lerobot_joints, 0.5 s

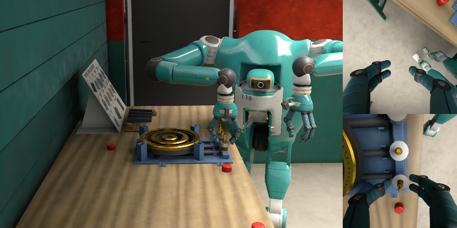R joints 79 46 -69 113 82 -90 -28, 388 -86 69, 0 0 -100, -35 94 0, 39, tips 0 -29 145, 12 28 146, -12 28 146. L joints 91 60 -75 102 -84 86 -72, 461 179 137, 0 0 -100, -67 -74 0, 38, tips 0 28 145, 12 -27 147, -12 -27 146. Torso joints 483. Base. Camera 1945 223 628, -91 -30 -28, -32 95 0
{"right_j1.pos": 79.1, "right_j2.pos": 46.1, "right_j3.pos": -68.5, "right_j4.pos": 112.8, "right_j5.pos": 81.6, "right_j6.pos": -90.1, "right_j7.pos": -28.4, "right_grip.pos": 31, "right_thumb_x.pos": 0.0, "right_thumb_y.pos": -28.7, "right_thumb_z.pos": 145.0, "right_index_x.pos": 11.5, "right_index_y.pos": 27.5, "right_index_z.pos": 146.1, "right_middle_x.pos": -11.5, "right_middle_y.pos": 27.6, "right_middle_z.pos": 146.3, "left_j1.pos": 90.9, "left_j2.pos": 60.4, "left_j3.pos": -75.2, "left_j4.pos": 101.9, "left_j5.pos": -84.2, "left_j6.pos": 86.0, "left_j7.pos": -71.7, "left_grip.pos": 30, "left_thumb_x.pos": 0.0, "left_thumb_y.pos": 28.2, "left_thumb_z.pos": 145.1, "left_index_x.pos": 11.5, "left_index_y.pos": -27.4, "left_index_z.pos": 146.5, "left_middle_x.pos": -11.5, "left_middle_y.pos": -26.9, "left_middle_z.pos": 146.3, "t1.pos": 482.7, "forward.pos": 0.0, "left.pos": 0.0, "turn_left.pos": 0.0}

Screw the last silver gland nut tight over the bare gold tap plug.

{"right_j1.pos": 80.2, "right_j2.pos": 46.3, "right_j3.pos": -70.0, "right_j4.pos": 112.5, "right_j5.pos": 82.0, "right_j6.pos": -88.8, "right_j7.pos": -90.6, "right_grip.pos": 31, "right_thumb_x.pos": 0.0, "right_thumb_y.pos": -28.8, "right_thumb_z.pos": 144.9, "right_index_x.pos": 11.5, "right_index_y.pos": 26.9, "right_index_z.pos": 146.1, "right_middle_x.pos": -11.5, "right_middle_y.pos": 27.7, "right_middle_z.pos": 146.2, "left_j1.pos": 90.8, "left_j2.pos": 60.3, "left_j3.pos": -75.2, "left_j4.pos": 101.8, "left_j5.pos": -84.2, "left_j6.pos": 85.9, "left_j7.pos": -71.8, "left_grip.pos": 30, "left_thumb_x.pos": 0.0, "left_thumb_y.pos": 27.9, "left_thumb_z.pos": 145.0, "left_index_x.pos": 11.5, "left_index_y.pos": -26.7, "left_index_z.pos": 146.4, "left_middle_x.pos": -11.5, "left_middle_y.pos": -26.9, "left_middle_z.pos": 146.2, "t1.pos": 483.0, "forward.pos": 0.0, "left.pos": 0.0, "turn_left.pos": 0.0}
